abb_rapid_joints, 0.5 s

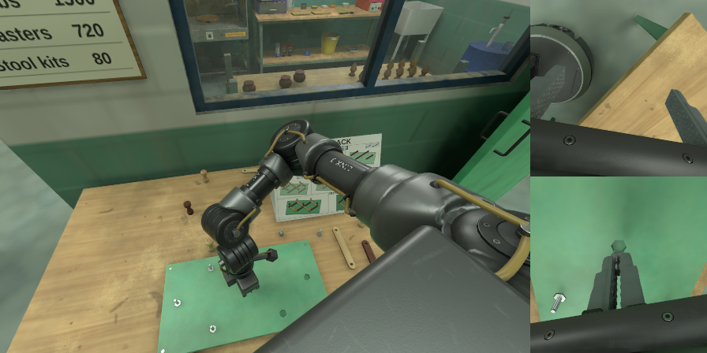R joints 73 13 -114 114 -70 -26 101, 348 -110 74, 0 0 -100, -100 1 0, 6. L joints 93 74 -122 125 -66 -15 -125, 330 450 163, 0 0 -100, 99 13 0, 110. Torso joints 891. Base. Camera 118 -42 767, 59 -36 -72, -52 -85 0
T_ROB_R: MoveAbsJ [73.2,13.1,-114.4,114.0,-70.4,-26.3,100.8], vmax, fine, tool0;
T_ROB_R: g_MoveTo 6.1;
T_ROB_L: MoveAbsJ [93.5,73.8,-122.1,125.4,-65.5,-15.5,-124.9], vmax, fine, tool0;
T_ROB_L: g_MoveTo 110.0;
Set_torso [890.6];
Set_base [0.0,0.0,0.0];

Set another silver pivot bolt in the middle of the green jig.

T_ROB_R: MoveAbsJ [71.0,13.2,-115.0,110.9,-68.6,-27.6,97.5], vmax, fine, tool0;
T_ROB_R: g_MoveTo 0.0;
